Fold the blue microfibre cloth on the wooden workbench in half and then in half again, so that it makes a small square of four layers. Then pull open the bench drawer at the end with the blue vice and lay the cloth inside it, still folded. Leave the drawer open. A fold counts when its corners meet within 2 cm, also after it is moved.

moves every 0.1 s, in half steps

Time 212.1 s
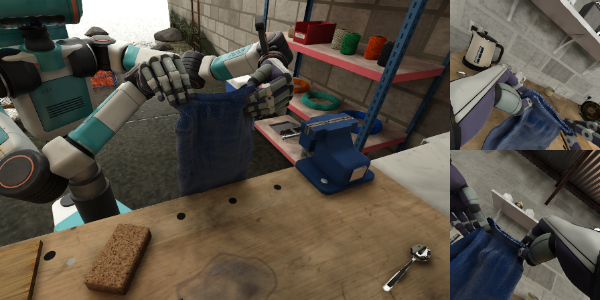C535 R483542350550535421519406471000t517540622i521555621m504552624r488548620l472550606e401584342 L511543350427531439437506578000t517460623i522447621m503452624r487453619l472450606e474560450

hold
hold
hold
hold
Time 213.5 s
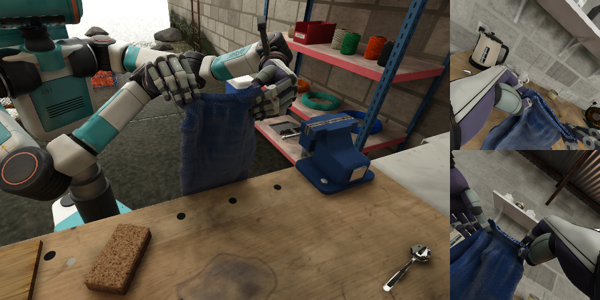C535 R486542351550535420518406471000t517540622i521555621m504552624r488548620l472550606e403583343 L514543349431529434431503573000t516460623i522447621m503452624r487453619l472450606e475561451

R520498507 L518502492502484507500
R521500503 L517502491502484507500
R518500498 L516500488503484506500
R515498495 L515502484503488503500
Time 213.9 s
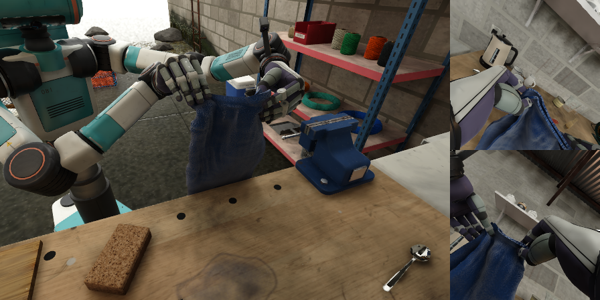C535 R491542351550535420519406471000t517540622i521555621m504552624r488548620l472550606e405582345 L518544347438527427424498564000t516460623i522447621m503452624r487453619l472450606e475561452

R512498492 L513500479503490503500
R512500489 L513502477503488503500
R511498491 L510502480501490501500
R508498494 L509500484501492501500
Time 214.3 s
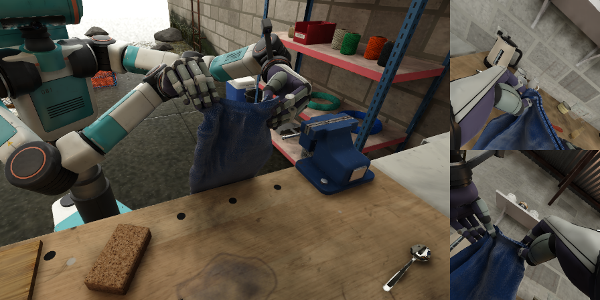C535 R494543348550535420519406471000t517540622i521555621m504552624r488548620l472550606e405582346 L521544342442528423419496559000t516460623i522447621m503452624r487453619l472450606e474560449

hold
R499496501 L503498497
R497498500 L503500497500498500500
hold
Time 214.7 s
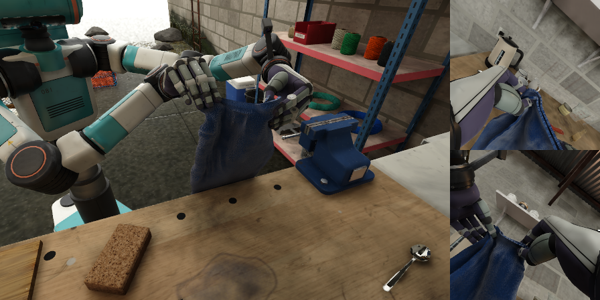C535 R495543348550535420519406471000t517540622i521555621m504552624r488548620l472550606e405582346 L521544341443528422418496558000t516460623i522447621m503452624r487453619l472450606e474559448

L500500500
hold
hold
hold
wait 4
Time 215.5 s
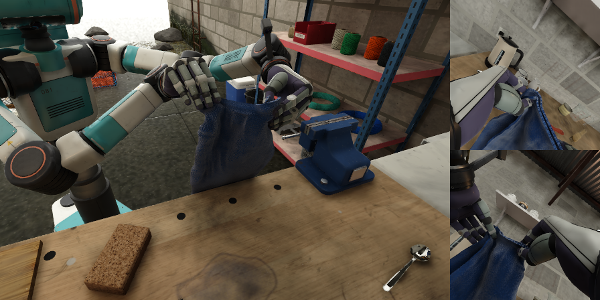C535 R495543348549535420519406471000t517540622i521555621m504552624r488548620l472550606e405582346 L521544341444528422418496558000t516460623i522447621m503452624r487453619l472450606e474559448

R497496494503496503500 L501498501
R498494485506494505500 L503498500
R497494473510492507500 L503496497500500497500
R498492466512490508500e483492474 L501496496501500496500
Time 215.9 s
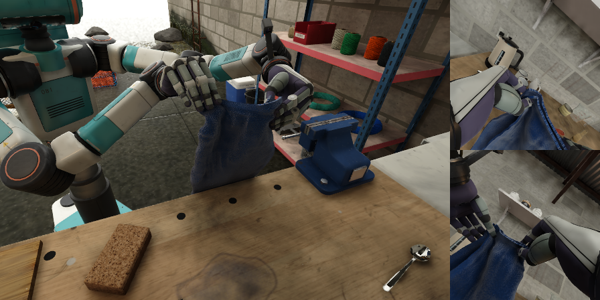C535 R495542344551540424523408467000t517540622i521555621m504552624r488548620l472550606e404581344 L521544341444528422418496558000t516460623i522446621m503452624r487453619l472450606e474559447

R498494463512488508500 L501496496
R501492463513488509500 L501494496500498497500
R504494463512490511500 L500494494500498494500
R505492462510490509500 L500494494501500493500
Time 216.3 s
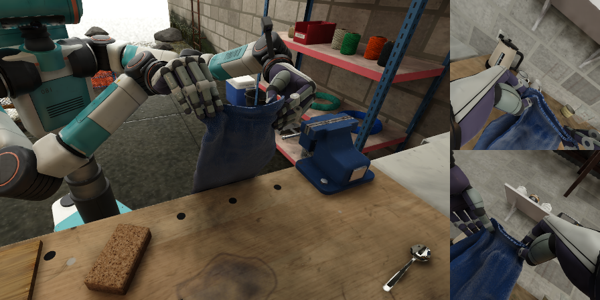C535 R496541336554551433532414461000t517540623i521555621m504552624r488548620l472550606e401579339 L522543340446530422418499557000t516460623i522446621m503452624r487453619l472450606e474557446

R505494464513490509500 L501494493503500494500
R504492466513490509500 L501492493501500496500
R507492471509492508500 L501494496501498496500
R507496477506494505500 L504496498501498496500
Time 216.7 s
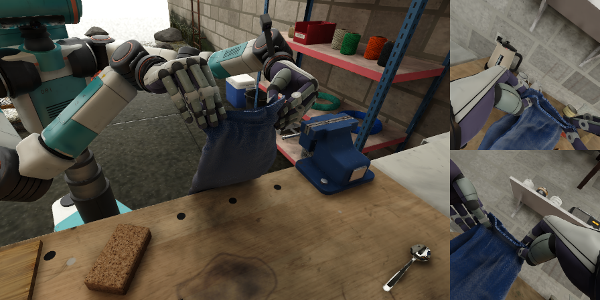C535 R496541329554559441540419457000t517540623i521555621m504552624r488548620l472550606e398577336 L522543338447533422418501557000t516460623i522446621m503452624r487453619l472450606e473555444

R504496490504496501500
hold
hold
hold
hold
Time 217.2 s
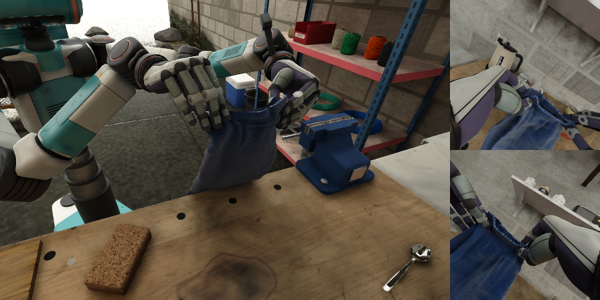C535 R498540327555562443543421456000t517540623i521555621m504552624r488548620l472550606e398577335 L523542338448534422417502556000t516460623i522446621m503452624r487453619l472450606e473555444

hold
R497498497 L497498497
R496500496501500501500 L496498496
hold
R499498501
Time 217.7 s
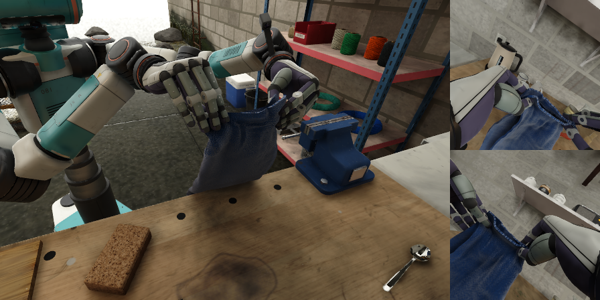C535 R497541327555562444543422455000t517540623i521555621m504552624r488548620l472550606e398577335 L523542337448534422417502556000t516460623i522446621m503452624r487453619l472450606e473555443

hold
hold
hold
hold
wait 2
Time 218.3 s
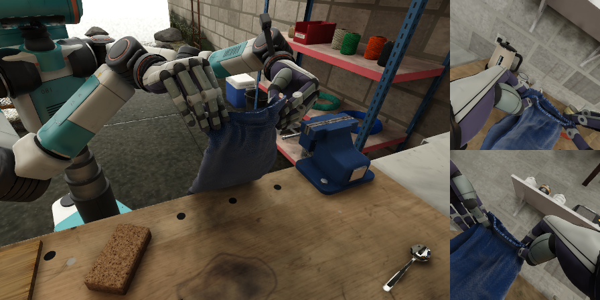C535 R497540327555562444543422455000t517540623i521555621m504552624r488548620l472550606e398577335 L523542337448534422417502556000t516460623i522446621m503452624r487453619l472450606e473555443

hold
hold
hold
hold
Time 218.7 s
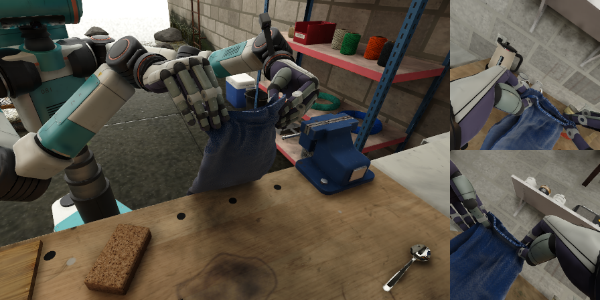C535 R497540328555562444543422455000t517540623i521555621m504552624r488548620l472550606e398577335 L523542338448534422417502556000t516460623i522446621m503452624r487453619l472450606e472555444

hold
R497498497503500503500
R498496496506500508500 L497498497500498503500
R501492496512500514500e511472502 L499496499503496506500
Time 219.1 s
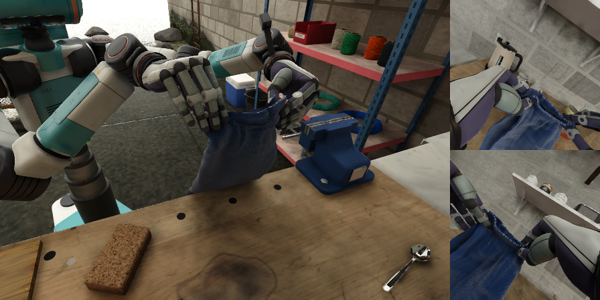C535 R497540327553565445545424453000t517540623i521555621m504552624r488548620l472550606e399576335 L522542337448534422417501556000t516460623i522446621m503452624r487453619l472450606e472555443

R503490497519500517500e517462505 L501496501503496508500
R503486497524500521500 L500494503505494510500
R504488496524500524500 L500496500505494510500
R503488494522500523500 L500494500505494510500
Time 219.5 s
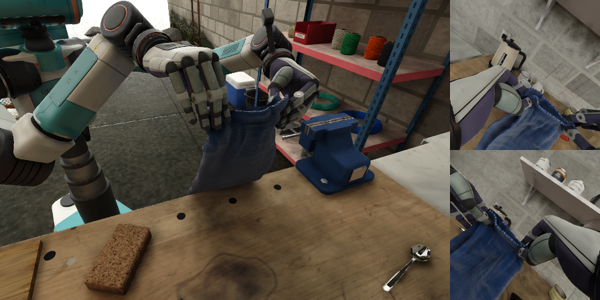C535 R498539326541581457556441442000t517540623i521555621m504551624r488548620l472550606e404567337 L523542337449533421415494553000t516460623i522446621m503452624r487453619l472450606e473553443

R503490494524500521500 L499496499505494510500
R503490494524500521500 L500496497505496510500
R503490494522500523500 L501496499505496510500
R503490494522500523500 L500494497505494510500
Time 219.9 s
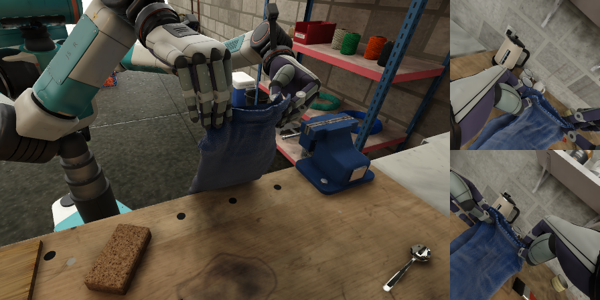C535 R498538325526593473565463433000t517540623i521555621m504551623r488548620l472550606e408556342 L523541336449532420414485549000t516460623i522446621m503452624r487453619l472450606e472551443

R503490494521500519500 L499494499505494510500e499486504
R501492496515500513500 L500496500502496507500
R500496497510500509500 L500498500502498504500
hold
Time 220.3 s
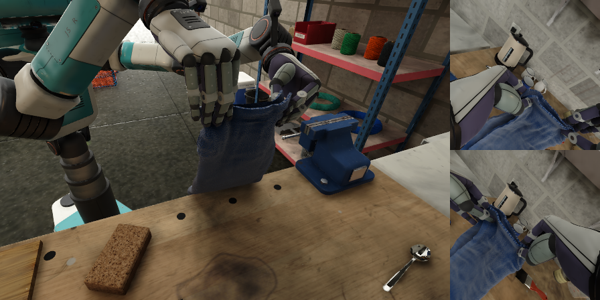C535 R498537324515598485568479430000t517540623i521555621m504551623r488548620l472550606e411547346 L523540336450531419414479546000t516460623i522446621m503451624r487453619l472450606e472549443

hold
hold
R499498501
hold
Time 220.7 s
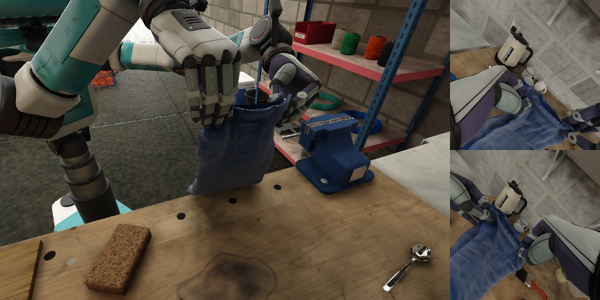C535 R498537324514598486568480429000t517540623i521555621m504551623r488548620l472550606e410547346 L523541336450531419414479546000t516460623i522446621m503451624r487453619l472450606e472549442

hold
R501498501
hold
hold
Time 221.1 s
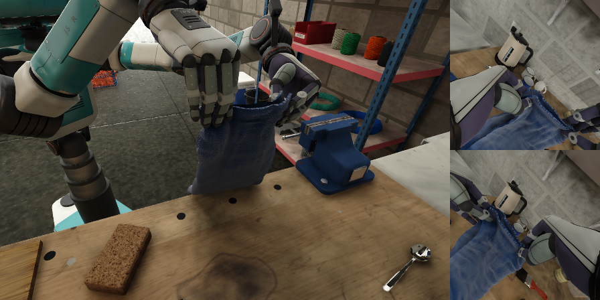C535 R498536324514598486568480430000t517540623i521555621m504551623r488548620l472550606e410547346 L523540336450531419414479546000t516460623i522446621m503451624r487453619l472450606e472549442

hold
hold
hold
L497498500
R497500500 L496500499499500499500
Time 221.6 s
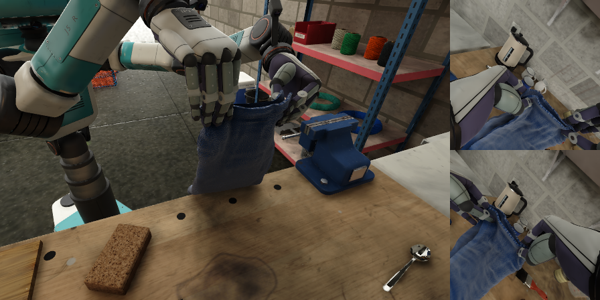C535 R498536324515598486568480430000t517540623i521555621m504551623r488548620l472550606e411547346 L523540336450531419414479546000t516460623i522446621m503451624r487453619l472450606e472549443

R499506499 L500506497498502493500
R500514497 L501512496498504487500
R500524494499502499500 L501520490496506478500
R501532493497502497500 L502528489496506469500
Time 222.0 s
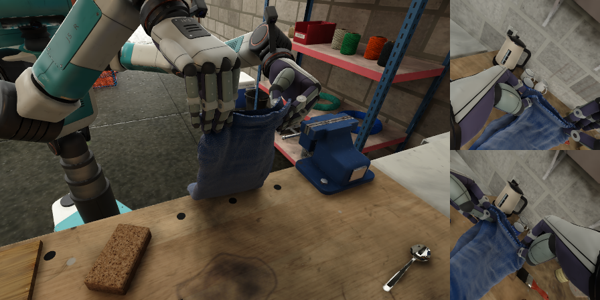C535 R498540324515598485567479429000t517540623i521555621m504551623r488548620l472550606e410550345 L523543335451535420413490549000t516460623i522446621m503452624r487453619l472450606e472552442

R501534493497502497500 L502530489493506466500
R501534493497502497500 L502530489493508466500
R501534493497502497500 L502530489494508465500
R500534494 L502530489494508465500
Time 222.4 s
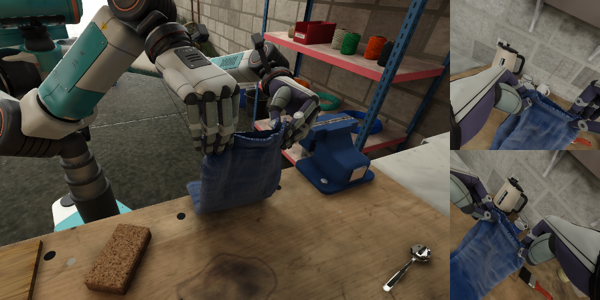C535 R499548322517597482566476429000t517540623i521555621m504551623r488548620l472550606e409557343 L524551332457543421417515554000t517460623i522446621m503452624r487453619l472450606e471558441

R500532497499502499500 L500528492493508466500
R499530501497502497500 L498526496493508466500
R495534506497502497500 L497528500495510466500
R491532516 L492528509497514468500
